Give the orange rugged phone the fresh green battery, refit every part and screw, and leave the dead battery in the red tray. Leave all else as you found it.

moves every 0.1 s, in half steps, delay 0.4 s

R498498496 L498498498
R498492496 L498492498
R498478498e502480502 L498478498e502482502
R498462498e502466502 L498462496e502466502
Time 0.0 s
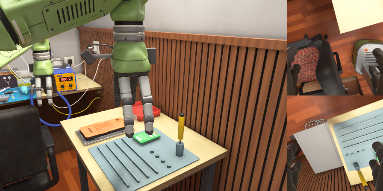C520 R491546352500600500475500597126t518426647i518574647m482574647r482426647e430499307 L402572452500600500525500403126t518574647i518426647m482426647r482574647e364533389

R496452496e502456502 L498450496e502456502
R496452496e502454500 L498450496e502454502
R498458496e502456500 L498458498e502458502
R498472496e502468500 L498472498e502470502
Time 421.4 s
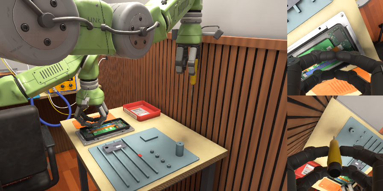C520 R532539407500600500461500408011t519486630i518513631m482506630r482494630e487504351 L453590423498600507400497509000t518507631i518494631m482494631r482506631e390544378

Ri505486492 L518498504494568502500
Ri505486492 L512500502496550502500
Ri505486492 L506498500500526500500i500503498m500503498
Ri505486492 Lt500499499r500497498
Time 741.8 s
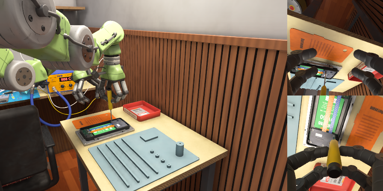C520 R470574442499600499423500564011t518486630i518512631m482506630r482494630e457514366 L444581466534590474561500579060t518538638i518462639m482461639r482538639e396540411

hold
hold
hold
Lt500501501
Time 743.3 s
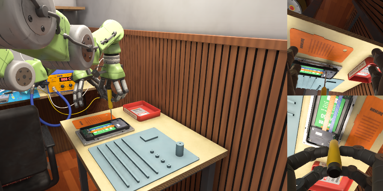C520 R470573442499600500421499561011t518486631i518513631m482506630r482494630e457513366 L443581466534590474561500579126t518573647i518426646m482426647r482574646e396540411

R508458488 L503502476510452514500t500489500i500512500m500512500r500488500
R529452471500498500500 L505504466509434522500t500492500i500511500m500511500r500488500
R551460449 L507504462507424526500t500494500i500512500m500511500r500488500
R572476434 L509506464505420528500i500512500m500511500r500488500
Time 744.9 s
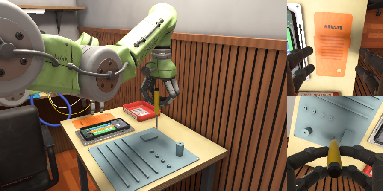C520 R514563405500600500419500558011t518486631i518513631m482506630r482494630e473522343 L446584453500600500447500585078t518549647i518454647m482454647r482546647e399545395

R508520490
hold
R498500498
hold
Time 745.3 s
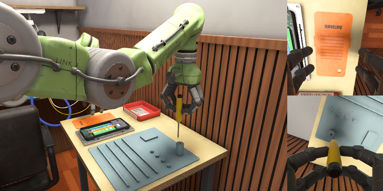C520 R528564393499600500418499558011t518486631i518513631m482506630r482494630e479522337 L446584453500600500447500585080t518548647i518452647m482452647r482548647e399545396

hold
hold
hold
hold
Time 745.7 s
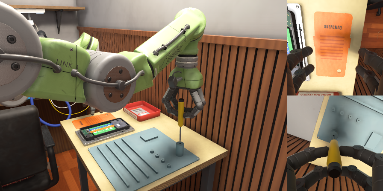C520 R528567393500600500418500557011t518486631i518513631m482506630r482494630e479523336 L446584453500600500447500585080t518548647i518452647m482452647r482548647e399545396

hold
hold
R498498498
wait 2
R500508498 L502516494500502500500
R500514498 L504536490500504500500
R500510498 L504544490500504500500
R500502498 L504540490500504500500
R498502498 L502528492
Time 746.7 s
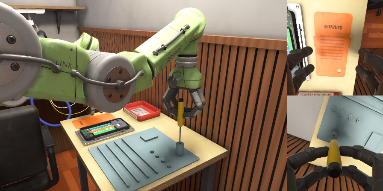C520 R528567393500600500418500557011t518486631i518513631m482506630r482494630e479524336 L446585453500600500447500585080t518548647i518452647m482452647r482548647e399545396

R498504496 L500516496
R498504496 L498510498
R498504498 L498508498
hold
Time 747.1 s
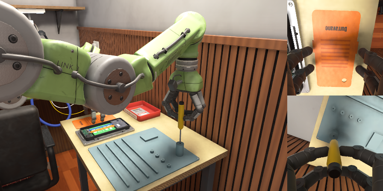C520 R528569393500600500418500557011t518486630i518513631m482506630r482494630e479525336 L447594451500600500450500586080t518548647i518452647m482452647r482548647e398547393

L498504498
hold
R500500498 Lt500499499
hold
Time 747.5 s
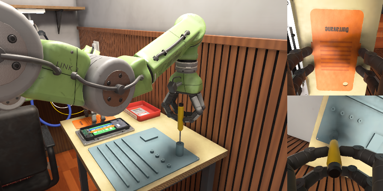C520 R528570393500600500418500557011t518486630i518513631m482506630r482494630e479525336 L447596451500600500450500586080t518548647i518452647m482452647r482548647e398547393

hold
Ri499486493m500489493
hold
R498500500 Lm500499500
R500510500
R500522500 Lt500501501
R500530498
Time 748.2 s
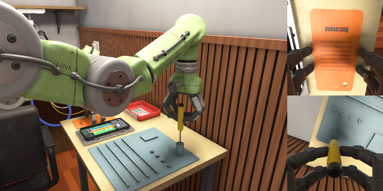C520 R528570392500600500418500557011t518486630i518513631m482506630r482494630e479525336 L447596451500600500450500586079t518547646i518452647m482452647r482548647e398547393

R500528498
R500520498
R498512500
R498506500
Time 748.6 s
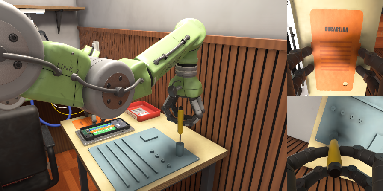C520 R528574393500600499418500557011t518486631i518513631m482506630r482494630e478526336 L447596451500600500450500586080t518548647i518452647m482452647r482548647e398547393

Ri499486492 Lt500500499
Ri499486492
Ri499486492 Li500499500
Rt500507496i499490494m500491495r500509495 Lt500497500i500503500m500502500r500497500
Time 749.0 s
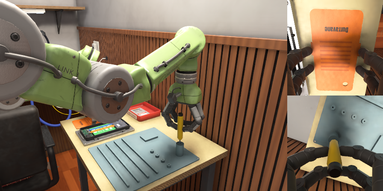C520 R528578393500600500418500557011t518486631i518512631m482506630r482494630e478528336 L447596451500600500450500586080t518548647i518452647m482452647r482548647e398547393

Rt500502499i500496499m500497499r500503499 Lt500492500i500508500m500508500r500492500
Rt500499500i500501500m500501500r500499500 Lt500488500i500512500m500512500r500488500
Rt500499500 Lt500489500i500512500m500512500r500488500
Rt500498500i500502500m500502500r500498500 L498504498t500499500i500501500m500501500r500499500
Rt500498500m500502500r500498500 Lt500495500i500508500m500505500r500495500
Rt500495500i500505500m500507500r500493500 Lt500490499i500515499m500511499r500488499
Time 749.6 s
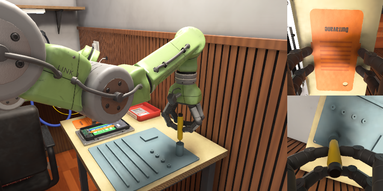C520 R528578393500600500418500557012t518485631i518513631m482506630r482494630e478528335 L447596451500600500450500586076t518545646i518453646m482453647r482547646e398547393

Rt500490500i500510499m500515500r500485500 Lt500488499i500519498m500515498r500484498
Rt500493500i500508499r500486500
Rt500497499m500510500r500490500
hold
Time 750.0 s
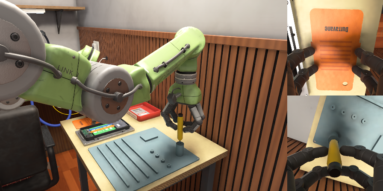C520 R528578393500600500418500557018t518482631i518516632m482510630r482491630e478528335 L447596451500600500450500586069t518542647i518457647m482460647r482540646e398547393

Rt500501500
hold
hold
hold
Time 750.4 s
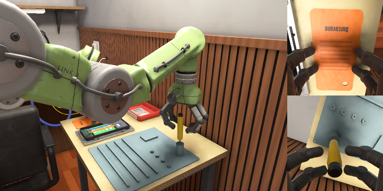C520 R528578393500600500418500557033t518475630i518524631m482523630r482477630e478528335 L447596451500600500450500586069t518541647i518457647m482461646r482540646e398547393

hold
R500476498 L498496498
R500452498 L498484498
R498436498 L500460494
R498430496 L506442486
R498422494e508454506 L519454466e508496504
R498422488e506446500 L531480447500498500500e508500500
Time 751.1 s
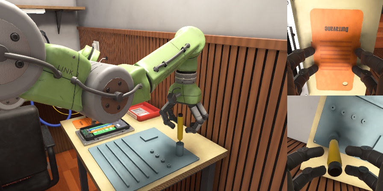C520 R528576393500600500418500557032t518476631i518524631m482524630r482477630e478528336 L447596451500600500450500586068t518541647i518457647m482461647r482540646e398547393

R499440456e495452476 L538494437500496500500e505506480
R500460426e483462452 L538498435500496500500e507504478
R498478420e479474449 L538498437500496500500e506502482
R498486438e483482462 L536498441e508500484
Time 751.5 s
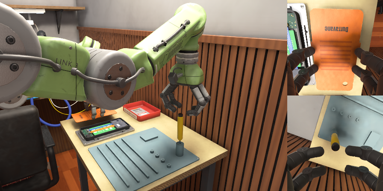C520 R528562392500600500418500557032t518476631i518524631m482524630r482477630e479521336 L449587448500600500450500586068t518541647i518457647m482461647r482540646e399546393

R499494466e492490482 L529500449e506502488
Re500494496 L523502461e506502490
L515508476e504502494
L506512490e498502496
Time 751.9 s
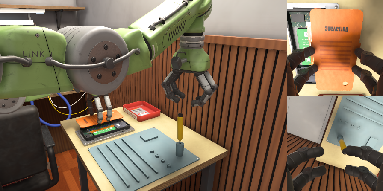C520 R528552379500600500418500557032t518476631i518524631m482524630r482477630e475512326 L458586434500600501447499585068t518541647i518457647m482461647r482540646e400547388

L500508496498500498500e500500498
L498502498e500500500
Le502500500
hold
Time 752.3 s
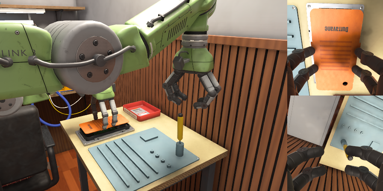C520 R528552376500600500418500557032t518476631i518524631m482524630r482477630e475511326 L462587427500600501447499585068t518541647i518457647m482461647r482540646e401548386

R498500498
hold
hold
hold
